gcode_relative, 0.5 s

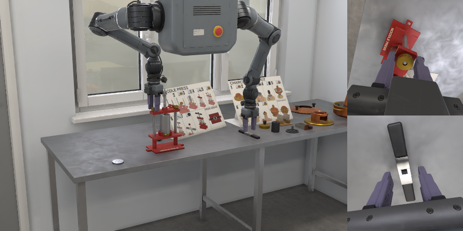R 285 -533 801, 0 -1 -100, 4 -100 1, 48. L 310 59 989, 1 0 -100, 96 27 1, 38. Base. Camera -1715 1017 1529, 86 -45 -25, -47 -88 0

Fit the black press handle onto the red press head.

T2 G91 G1 X-0.6 Y-0.6 Z-0.2 A-0.7 B0.3 C64.1 S37.6
